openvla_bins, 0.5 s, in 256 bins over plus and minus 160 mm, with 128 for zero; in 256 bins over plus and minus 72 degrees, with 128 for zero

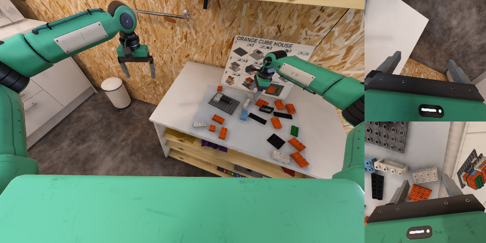R 435 -174 745, 0 57 83, 16 -81 56, 78. L -192 -215 561, 0 57 82, -100 -1 1, 110. Base. Camera 575, 0 -57 -82

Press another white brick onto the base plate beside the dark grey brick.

129 130 131 128 128 128 181 128 128 128 128 128 128 255 128 128 128
